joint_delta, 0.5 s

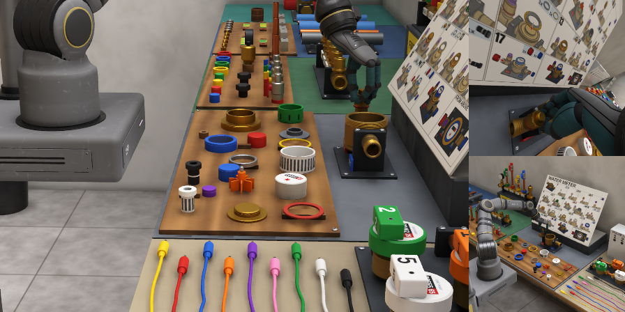R joints -59 55 -64 87 20 47 57, 568 55 922, -2 2 -100, 59 -81 -3, 0, tips 6 33 103, 20 50 105, 7 40 104. Torso joints 531. Base. Camera 389 -1262 1264, -3 95 -32, 100 3 0

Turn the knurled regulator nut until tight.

R500500500501500499501500t509516494i499491498m498492496 B500500500
